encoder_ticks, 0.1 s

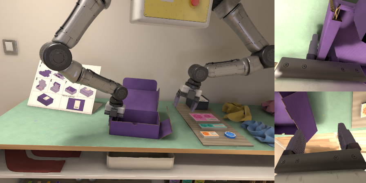R joints -29 44 -72 128 -18 -67 98, -32 -123 151, 7 21 -97, -29 -93 -22, 76. L joints -17 39 -63 105 -4 -69 54, 72 208 25, 4 12 -99, -30 -95 -13, 14. Torso joints 752. Base. Camera -795 321 466, 93 -25 -29, -24 -97 7
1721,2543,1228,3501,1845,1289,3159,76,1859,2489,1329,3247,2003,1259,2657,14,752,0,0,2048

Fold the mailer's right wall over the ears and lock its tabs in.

1693,2637,1242,3467,1790,1507,3240,76,1860,2476,1327,3234,1980,1232,2662,7,752,0,0,2048
